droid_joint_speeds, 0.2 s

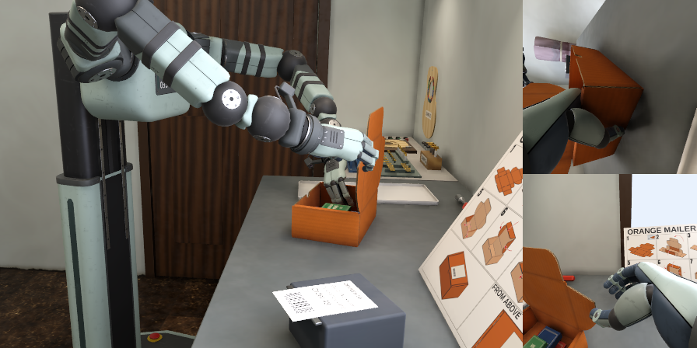R joints 119 46 22 94 -25 -8 -13, 592 -182 202, 8 82 -57, 99 -2 11, 36, tips 12 15 104, 17 64 105, 3 64 105, -11 64 102. L joints 83 40 66 93 18 -1 -141, 534 94 19, 46 -2 -89, 3 100 -1, 3, tips 12 -30 104, 17 -45 104, 5 -46 105, -10 -47 101. Torso joints 725. Base. Camera 737 -1059 390, -33 91 -25, 94 34 1

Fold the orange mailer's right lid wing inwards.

[-0.18, -0.13, 0.09, -0.03, -0.05, 0.15, 0.00, 0.60, -0.001, 0.016, 0.000, 0.000, -0.020, 0.000, -0.002, -0.016, 0.000, 0.000, -0.020, 0.000, 0.00, 0.00, 0.00, 0.00, 0.00, 0.00, 0.00, 1.00, 0.000, 0.000, 0.000, 0.000, 0.000, 0.000, 0.000, 0.000, 0.000, 0.000, 0.000, 0.000, 0.000, 0.000, 0.000, 0.00]
